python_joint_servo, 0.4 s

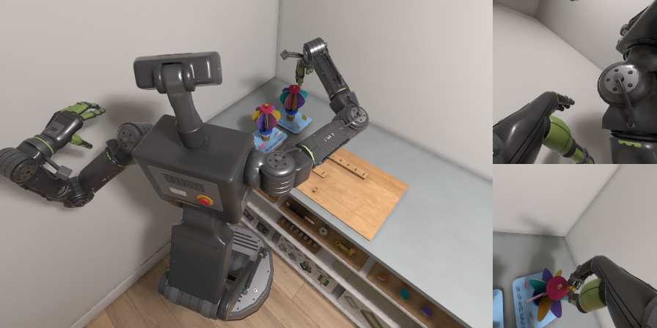R joints 86 35 -66 78 67 -77 23, 625 -171 237, 0 0 -100, 96 30 0, 8, tips 15 35 124, 24 58 126, 6 58 125, -10 43 56, -22 41 51. L joints 139 138 -10 131 148 -110 7, 10 344 373, 69 14 -71, -73 17 -66, 96, tips 15 12 123, 21 -106 124, 4 -106 125, -13 -107 122, -28 -104 102. Torso joints 440. Base. Camera -345 -292 879, 57 23 -79, 33 -94 -4
right.servo_j([1.505, 0.604, -1.146, 1.369, 1.172, -1.343, 0.408])
right.gripper.move(0.008)
right.move_thumb(0.015, 0.035, 0.124)
right.move_index(0.024, 0.058, 0.126)
right.move_middle(0.006, 0.058, 0.125)
right.move_ring(-0.010, 0.043, 0.056)
right.move_little(-0.022, 0.041, 0.051)
left.servo_j([2.424, 2.412, -0.181, 2.278, 2.579, -1.921, 0.130])
left.gripper.move(0.096)
left.move_thumb(0.015, 0.012, 0.123)
left.move_index(0.021, -0.106, 0.124)
left.move_middle(0.004, -0.106, 0.125)
left.move_ring(-0.013, -0.107, 0.122)
left.move_little(-0.028, -0.104, 0.102)
torso.move(0.440)
base.move(0.000, 0.000, 0.000)

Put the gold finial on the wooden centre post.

right.servo_j([1.478, 0.604, -1.125, 1.394, 1.191, -1.325, 0.450])
right.gripper.move(0.000)
right.move_thumb(0.016, 0.043, 0.122)
right.move_index(0.023, 0.052, 0.124)
right.move_middle(0.006, 0.055, 0.124)
right.move_ring(-0.011, 0.043, 0.056)
right.move_little(-0.022, 0.042, 0.052)
